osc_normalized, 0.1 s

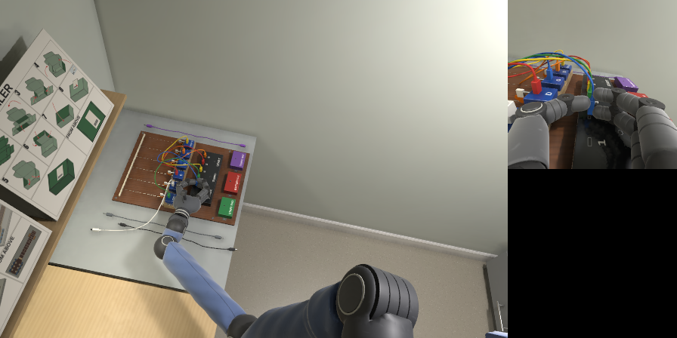R 593 -838 65, -10 -98 -19, -99 7 12, 3, tips 0 -15 158, 15 10 160, -15 11 160. Base. Camera 391 41 1557, -1 -56 -83, -98 -16 12

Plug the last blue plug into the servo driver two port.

[-0.002, -0.002, -0.004, -0.003, -0.012, 0.014, 0.99, 0.000, 0.000, 0.000, 0.000, 0.000, 0.000, 0.000, 0.000, 0.000, 0.000, 0.000, 0.000]
